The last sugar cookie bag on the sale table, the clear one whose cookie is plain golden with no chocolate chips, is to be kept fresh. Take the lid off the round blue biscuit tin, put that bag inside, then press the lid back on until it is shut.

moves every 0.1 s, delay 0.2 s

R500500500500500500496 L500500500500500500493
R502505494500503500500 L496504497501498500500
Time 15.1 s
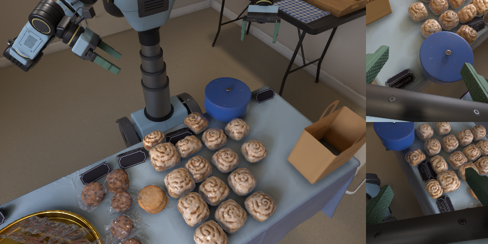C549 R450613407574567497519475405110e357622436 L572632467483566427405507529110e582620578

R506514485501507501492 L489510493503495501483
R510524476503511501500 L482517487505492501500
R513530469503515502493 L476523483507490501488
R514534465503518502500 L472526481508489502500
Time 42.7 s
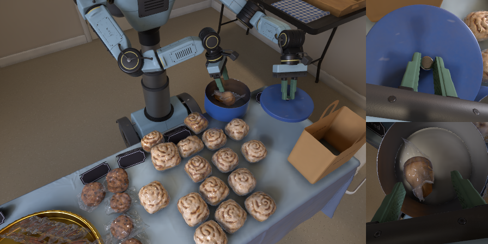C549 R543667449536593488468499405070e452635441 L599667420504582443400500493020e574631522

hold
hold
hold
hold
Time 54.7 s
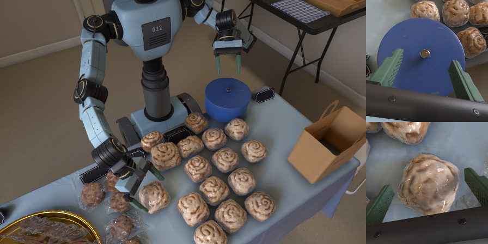C549 R475691335553582479463500407108e414652415 L546662453505572431400501493070e578672533

hold
hold
hold
R500503500500500501497
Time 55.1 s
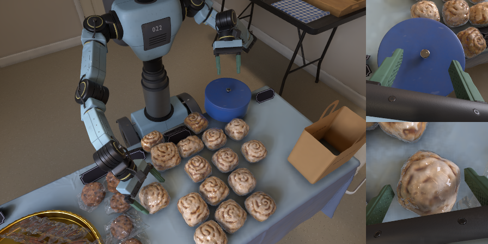C549 R475692335554582479463500407108e414652415 L546662453505572431400501493070e578672533

R500503500500500501508
R500503500500500500497
hold
hold
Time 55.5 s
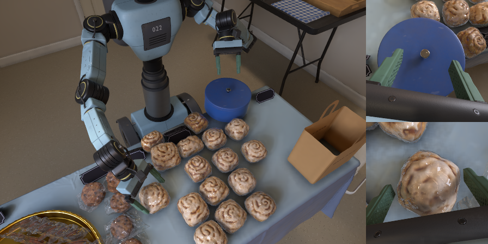C549 R475692335554582478463500407106e414652415 L546662453505572431400501493070e578672533

R500503500500500501497
hold
R500503500501500501497
hold
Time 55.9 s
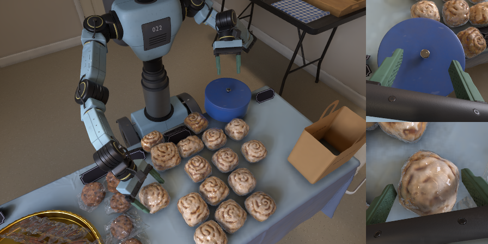C549 R475692335554581478463500407099e414652415 L546662453505572431400501493070e578672533

R500503500500500501497
hold
R500503500500500500497
R500503500
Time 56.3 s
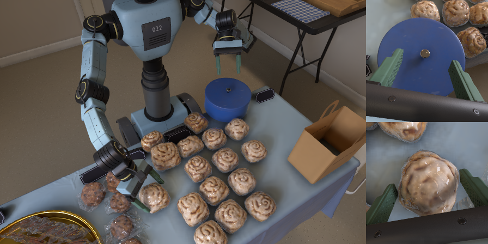C549 R475692335553582478463500407094e415652415 L546662453505572431400501493070e578672533

R499503500501500500497
hold
R500503500500500501497
hold
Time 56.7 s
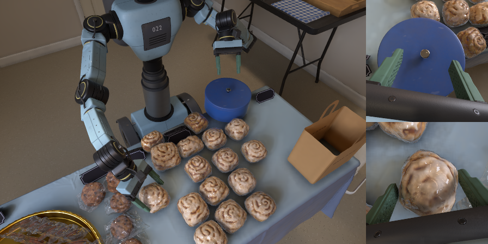C549 R475692335554581479463500407090e415652415 L546662453505572431400501493070e578672533

R500503500500500501497
hold
R500503501500500500497
hold
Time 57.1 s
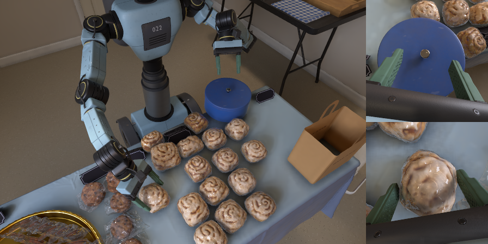C549 R475692335553582478463500407086e414652415 L546662453505572431400501493070e578672533

R500503500501500501497
hold
R500503500500500500497
R499503500500500500500
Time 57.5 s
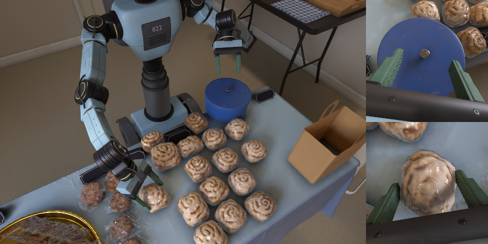C549 R475692335553582479463500407082e415652415 L546662453505572431400501493070e578672533

hold
hold
hold
R502498501
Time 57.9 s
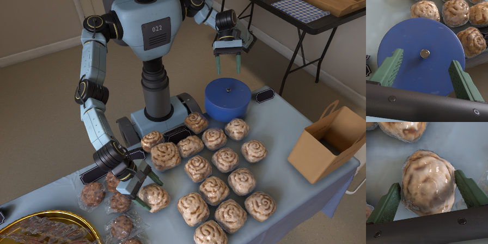C549 R475692335554582478463500407080e414652415 L546662453505572431400500493070e578672533

R503494502500501501500
R503492503500505501500
R503493504500510500500
R504496505500513500500
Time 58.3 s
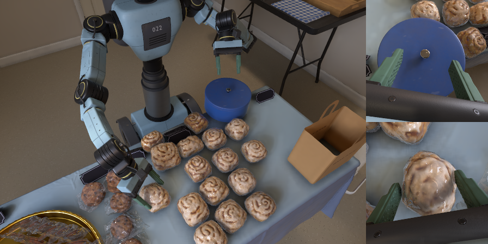C549 R476690336552582477460500409080e413653415 L546662453505572431400501493070e578672533

R506499506500515500497
R506499506500515500496
R506499506500515500500
R506500505500516500500
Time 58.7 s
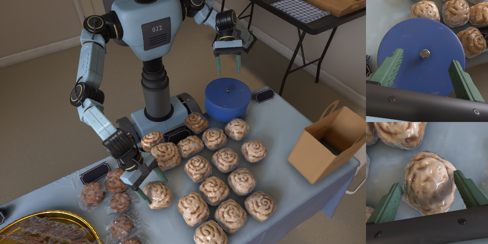C549 R478689338546582466441500419077e408657416 L546662453505572431400500493070e578672533

R506500505500517500500
R506500505500518500500e506508503
R506500505500518500500
R506500505501518500500
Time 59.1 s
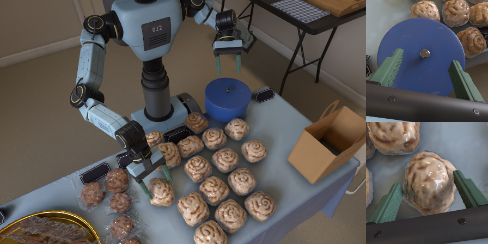C549 R481689340536582455422500437077e408660417 L546662453505572431400501493070e578672533

R505500505501518500500
R505500504500518500500
R506500504500518500500
R506500504500518500500e516495500
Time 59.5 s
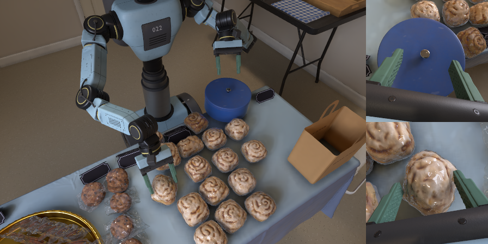C549 R483689342523582447408500461077e413661418 L546662453505572431400501493070e578672533

R506501504500518501500e516491499
R505500503500518501500e517488499
R505500503500518500500e518488499
R505500503500517500500e518487500
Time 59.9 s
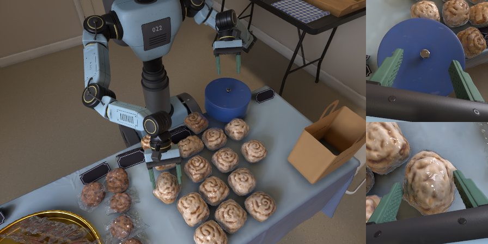C549 R486689344507582443401500488077e421658417 L546662453505572431400501493070e578672533

R505501503500516500500e520488501
R506500503500515500500e521486502
R505501503500514500500e522487502
R504502502501513500500e523487503
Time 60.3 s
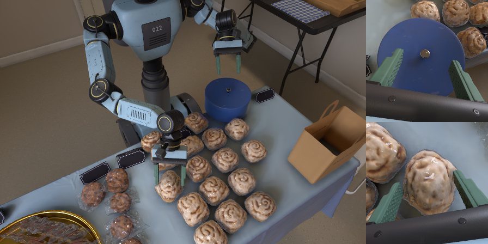C549 R488689345493582443401500512077e429652418 L546662453505572431400501493070e578672533

R503504501501512500500e522489505
R502507500500508500500e514495505
R501511500
hold
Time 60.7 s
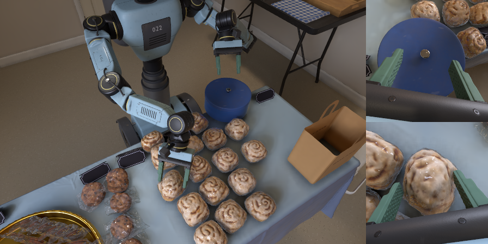C549 R489691346483582445404500529077e437648420 L546662453505572431400501493070e578672533

hold
hold
R500504500
R500504500500499500529
hold
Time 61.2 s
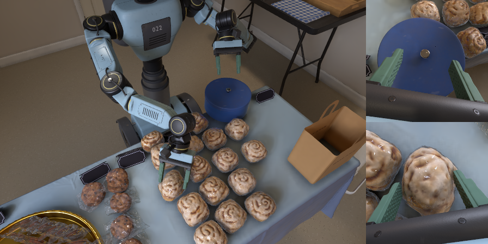C549 R489692346483582445404500530077e438648420 L546662453505572431400501493070e578672533

hold
R500503500501500500500
R501500500
R501490501
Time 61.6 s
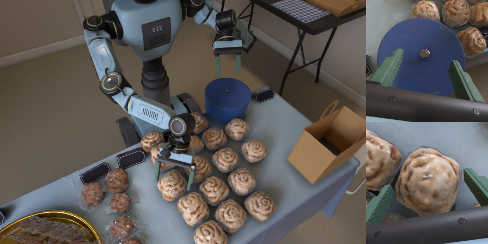C549 R489692346483582445404500529106e437649420 L546662453505572431400501493070e578672533

R501480503
R501474505
R500470507500499500500
R498467510500495500500
